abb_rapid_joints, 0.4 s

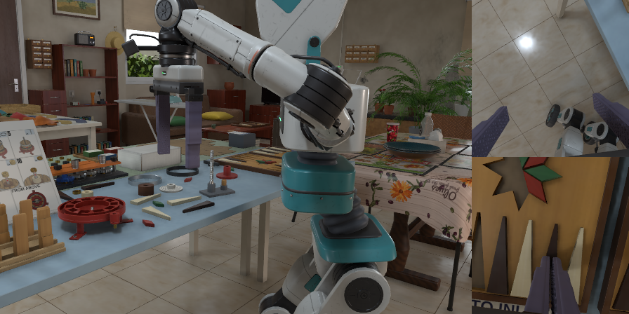R joints 90 136 -94 92 90 -86 -10, 42 -690 35, 0 0 -100, -56 -83 0, 4. L joints 144 74 -113 101 -69 115 -117, 360 423 269, 0 -1 -100, 56 -83 0, 128. Torso joints 290. Base. Camera 201 1207 427, 6 -98 -20, -100 -6 3
T_ROB_R: MoveAbsJ [90.4,136.3,-94.2,92.3,89.6,-85.9,-9.7], vmax, fine, tool0;
T_ROB_R: g_MoveTo 4.2;
T_ROB_L: MoveAbsJ [144.3,73.9,-113.4,101.3,-69.4,115.5,-116.5], vmax, fine, tool0;
T_ROB_L: g_MoveTo 128.0;
Set_torso [290.1];
Set_base [0.0,0.0,0.0];

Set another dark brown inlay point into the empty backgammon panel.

T_ROB_R: MoveAbsJ [88.9,136.8,-91.4,93.6,90.8,-87.8,-9.6], vmax, fine, tool0;
T_ROB_R: g_MoveTo 7.0;
T_ROB_L: MoveAbsJ [144.3,73.9,-113.3,101.0,-69.4,115.7,-116.8], vmax, fine, tool0;
Set_torso [288.8];
Set_base [0.0,0.1,0.0];
